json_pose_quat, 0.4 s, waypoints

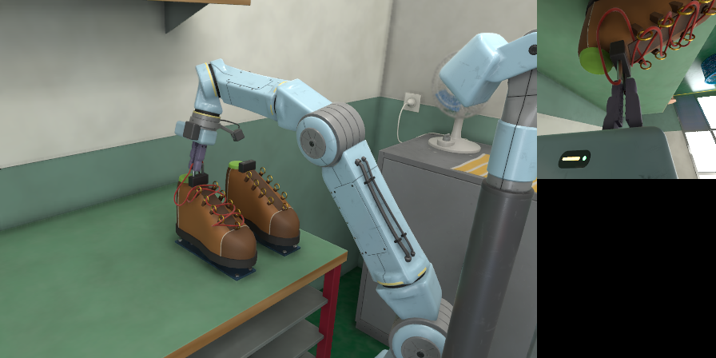R 597 116 217, 0 27 -96, -100 -1 0, 5. Base. Camera -193 708 563, 64 -68 -36, -71 -70 5
{"arm": {"position": [0.597, 0.116, 0.217], "rotation": [0.097, -0.704, 0.697, 0.095], "gripper": 0.005}, "base": [0.000, 0.000, 0.000]}

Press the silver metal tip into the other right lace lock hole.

{"arm": {"position": [0.599, 0.116, 0.212], "rotation": [0.091, -0.704, 0.698, 0.096], "gripper": 0.000}}
